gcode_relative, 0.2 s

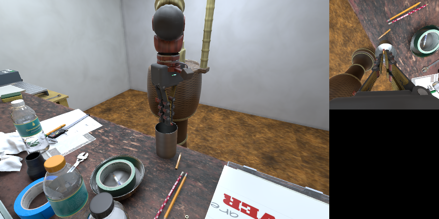R 585 293 1045, 1 0 -100, 94 -34 1, 6. Camera 985 531 1321, -75 -47 -47, -53 85 0

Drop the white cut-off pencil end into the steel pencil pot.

G91 G1 X0.2 Y0.6 Z-7.3 A0.0 B0.0 C0.0 S0.1
